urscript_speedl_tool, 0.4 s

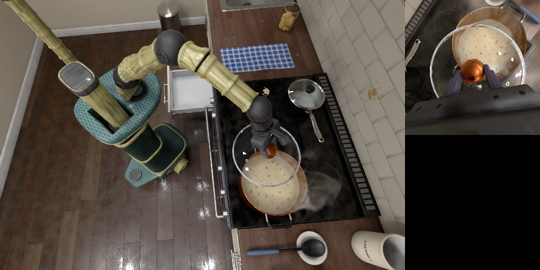R 230 717 220, 36 89 -27, -59 0 -81, 49. Camera 1864, -3 93 36, 100 3 0

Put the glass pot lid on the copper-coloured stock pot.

speedl(in_tool([0.119, 0.116, 0.111, 0.02, 0.01, 0.00]), a=5)
rq_move(164)
